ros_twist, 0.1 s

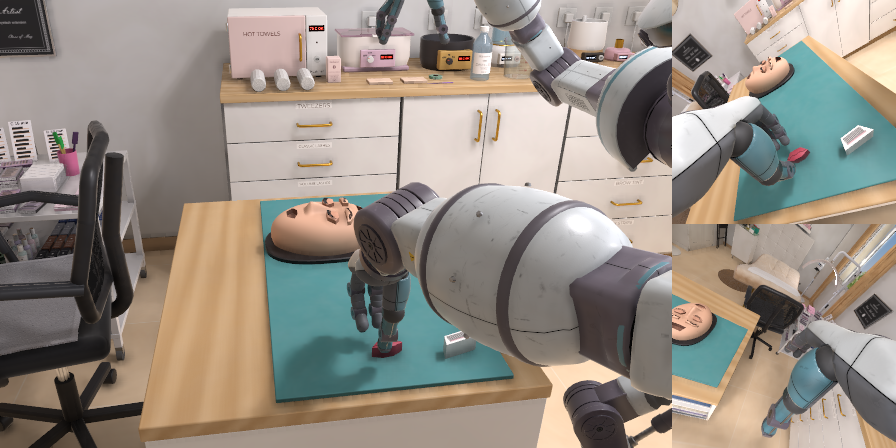R 515 -587 1158, 0 0 -100, 100 0 0, 119, tips 21 -14 152, 30 130 154, 6 130 155. L 626 147 858, -1 0 -100, -30 95 0, 32, tips 21 -32 154, 30 -84 155, 6 -85 155. Base. Camera 679 849 1371, 1 -90 -44, -100 -1 0

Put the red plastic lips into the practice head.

right_twist: {linear: {x: 0.000, y: 0.000, z: 0.000}, angular: {x: 0.00, y: 0.00, z: 0.00}}
right_gripper: {position: 0.119}
right_thumb: {thumb_x: 0.000, thumb_y: 0.000, thumb_z: 0.000}
right_index: {index_x: 0.000, index_y: 0.000, index_z: 0.000}
right_middle: {middle_x: 0.000, middle_y: 0.000, middle_z: 0.000}
left_twist: {linear: {x: -0.046, y: -0.019, z: -0.020}, angular: {x: 0.00, y: 0.00, z: 0.00}}
left_gripper: {position: 0.032}
left_thumb: {thumb_x: 0.000, thumb_y: 0.000, thumb_z: 0.000}
left_index: {index_x: 0.000, index_y: 0.000, index_z: 0.000}
left_middle: {middle_x: 0.000, middle_y: 0.000, middle_z: 0.000}
cmd_vel: {linear: {x: 0.000, y: 0.000}, angular: {z: 0.00}}
